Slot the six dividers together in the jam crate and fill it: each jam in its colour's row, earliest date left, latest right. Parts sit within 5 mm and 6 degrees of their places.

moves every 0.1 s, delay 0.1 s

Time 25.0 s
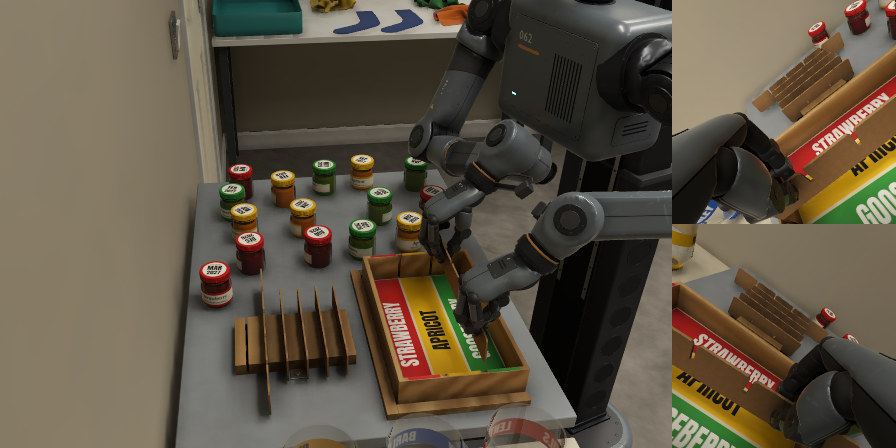C532 R549671494499600493401498486000t517540623i524553624m506553623r486543556e554657583 L556670447499600500599501512000t517460623i524446624m506446625r486458556e667602430

R501511500497500504500 L502506496496500504500
R501511501497500504500 L502505496496500504500
R500508501 L502504496
hold
hold
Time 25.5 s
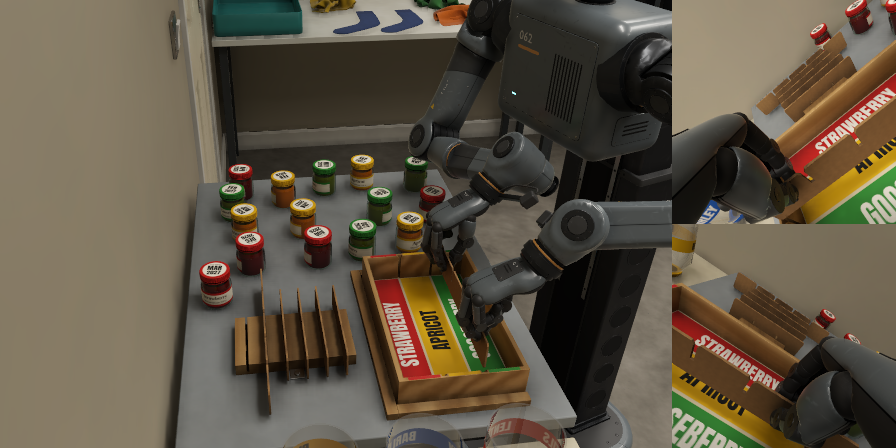C532 R550675494493599488401492487000t517540623i524553624m506553623r486543556e555658586 L556672446493600495599508511000t517460623i524446624m506446625r486458556e671607434

hold
R498504501 L499504497499499501500
R498507502501500501500 L499507497
R498510501 L499509497
R498512501 L500511496
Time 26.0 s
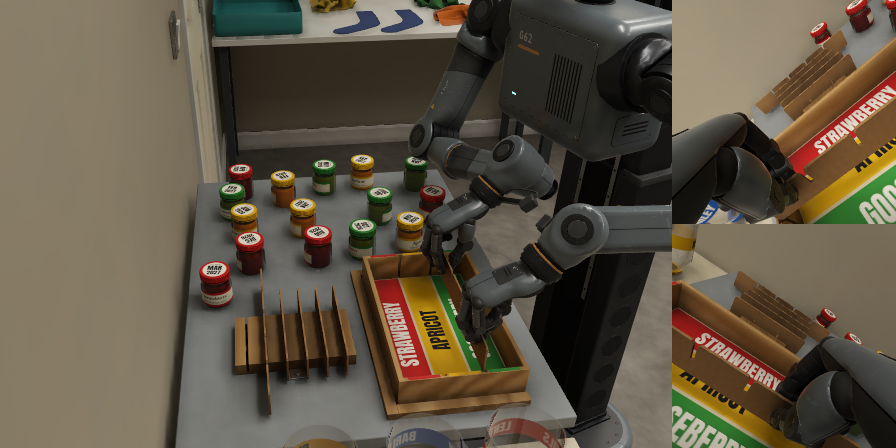C532 R549677494493599489401491487000t517540623i524553624m506553623r486543556e555658586 L556674446492600495599509511000t517460623i524446624m506446625r486458556e671609434

R498515501e498500505 L500514496
R499518501e498500505 L500518497
R498520501e500500506 L500520497
R499520501e501501506 L500520496
R499517501e501501504 L500517496
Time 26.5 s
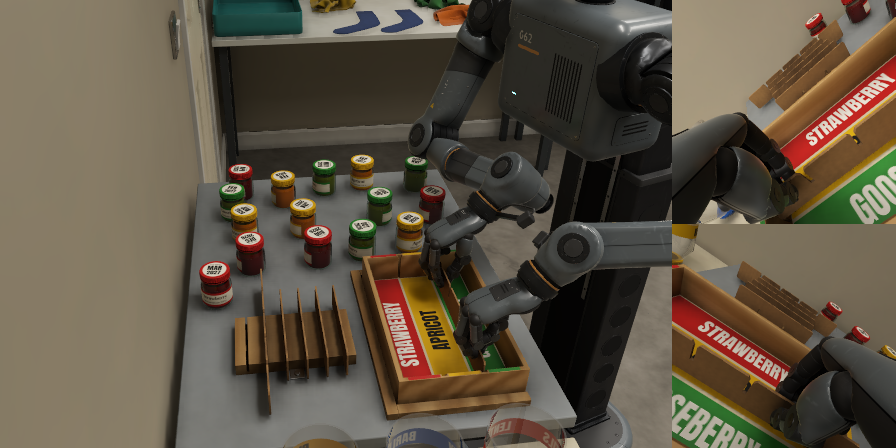C532 R549684494493599489401491487000t517540623i524553624m506553623r486543556e555658588 L556681446492600495599509511000t517460623i524446624m506446625r486458556e671615436

R498514501e501501503 L500512497
Re500500503 L500507497
R499504501
Ri499488495m500488493
hold
Rt502517493i499491496m500491495 Lt502482493i499510496m500510494
Rt501506498i500497499m500497498 Lt501494498i500503499m500504498
R499501501t500499500i500501500m500501500 L500502496t500501500i500499500m500499500
Rt500499500i500501500m500501500 Lt500501500i500499500m500499500
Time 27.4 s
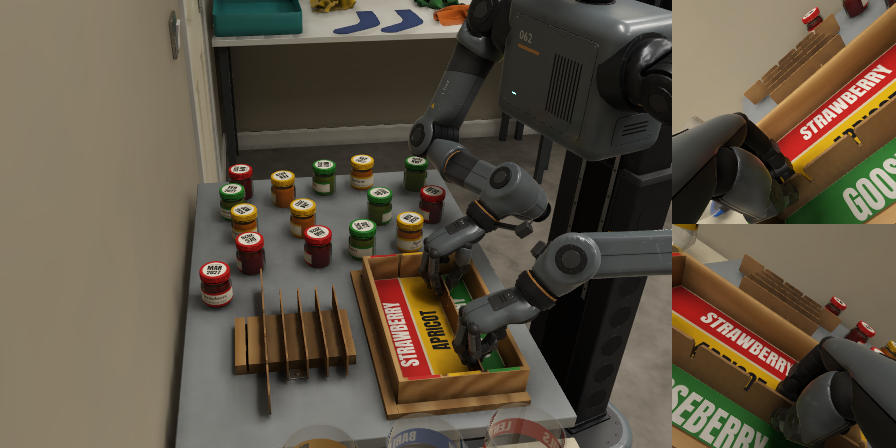C532 R549689494493599489401491487000t517539623i524554624m506554623r486543556e555659589 L556685446492600495599509511000t517460623i524446624m506446625r486458556e671618438

Rt500498500i500502500m500501500 Lt500502500i500498500m500498500
R499501500500500500500t500498500i500502500m500502500 Lt500502500i500498500m500498500
R499501500t500495500i501505500m500505500r500499502 L500500500t500505500i501494500m500493500r500501502
Rt500495500i500505500m500506500r500499505 Lt500506500m500494500r500501505
R499499500i500504500r500499505 L500498500t499504500r500502506
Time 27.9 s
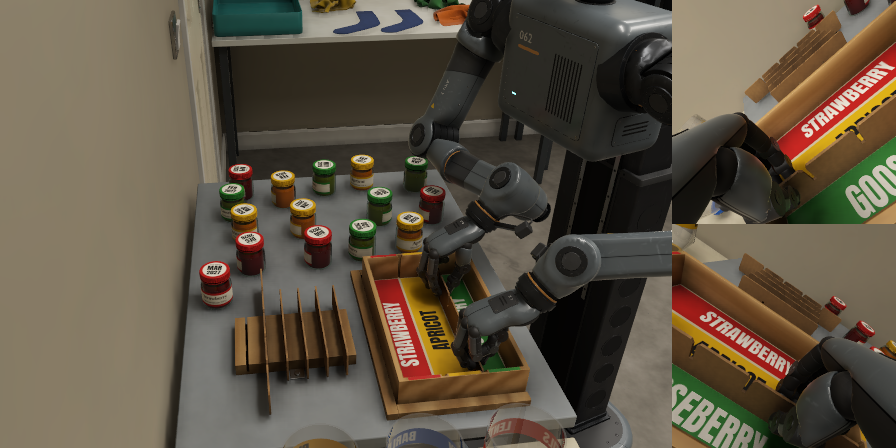C532 R549689494493599489401491487005t517536623i524557624m506557624r486543557e555659590 L556686445492600494599509511005t517464623i524442624m506442625r486458556e671618438

R500491500m500502501r500499505 L500492500r500502506
R500482500m500501501r500499505 L499483500r500501505
R499474500i500501501r500499504 L494473499501500500500r500500504
R495470500t500499500i500501500r500499503 L486469498501500499500m500501500
R481469500500500499500t500500501e488494493 L471474497501500498500
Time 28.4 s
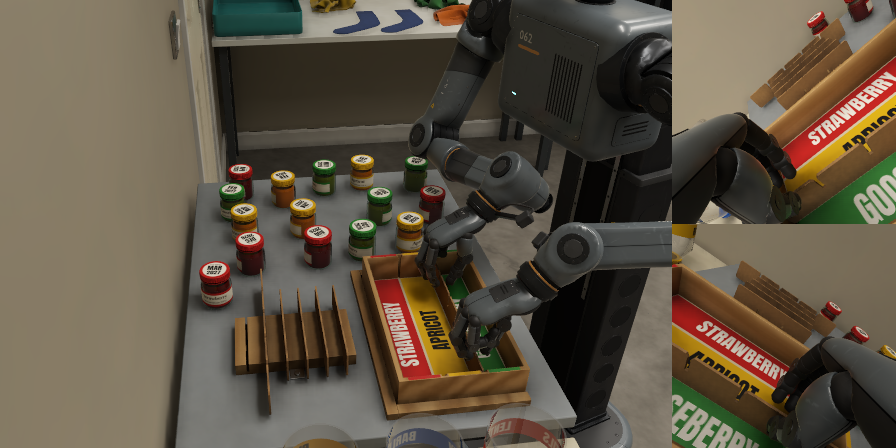C532 R549682494493599489401491487014t517532623i525562625m506562625r487541565e555658588 L555679445492600495599509512013t517468623i525438625m506438625r487460565e670614435

R465472500 L457482495r500500501
R453482500501500499500r500500501 L450491493501500498500
R448493500501500499500 L448498494
R446498500500500499500e481489508 L448500494
R446499501e480488508 L448499495500500499500
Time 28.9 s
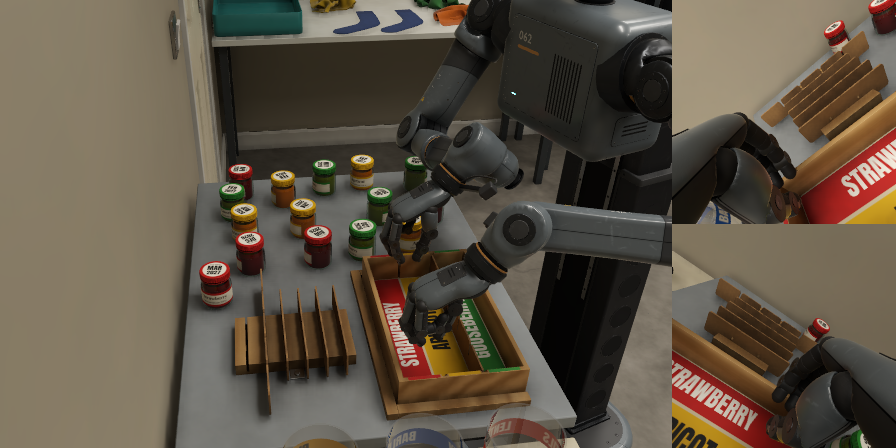C532 R530671494495599490401494487014t517532624i525562624m506562625r487540567e547655588 L533671442495600497599505512013t517468623i525438625m506439625r487460567e648619428

R446500501500500499500e483489506 L448499495501500499500
R445500501e484489503 L448500494
R445500500500500499500e484488502 L448501493500500500500
R446500500e484487499 L449501494500500499500
R446500501e484486498 L449501494501500499500
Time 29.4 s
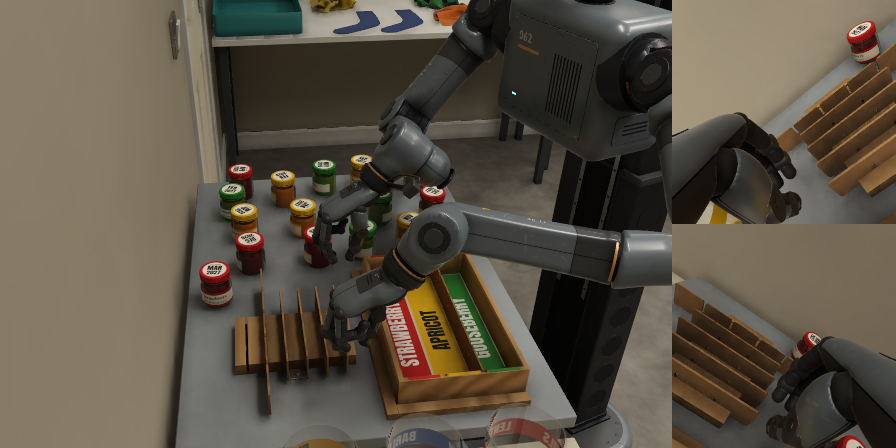C532 R499671494497600490401496487014t517532624i525562624m506562625r487540567e537648589 L505671438498600498599503512013t517468623i525438625m506439625r487460567e620626429

R447502501500500499500e485486496 L449503494
R450509501e487488494 L452509494500499500500
R455514500e490490493 L458515494500499500500
R467515500499500500500 L470516495500500500500
R479513500 L482513497
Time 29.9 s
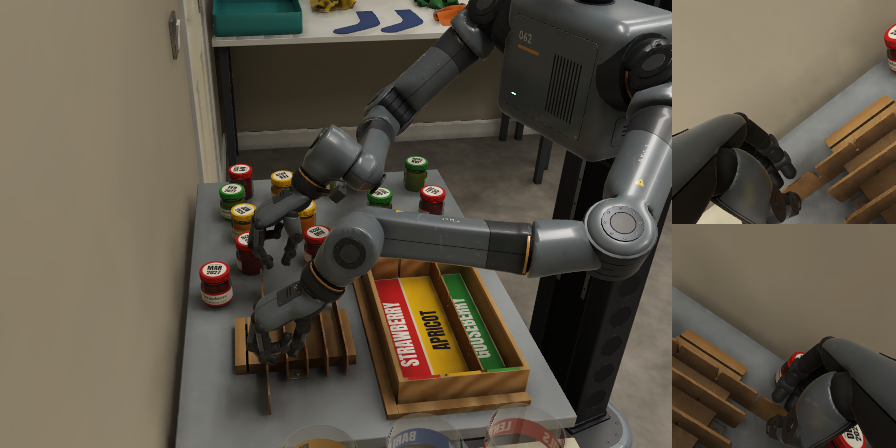C532 R471674494500600491401498487014t517532624i525562624m506562625r487540567e530641586 L478674435500600500599500512013t517468623i525438625m506439625r487460567e592625439

R491507500 L493507498
hold
R502500500
hold
hold
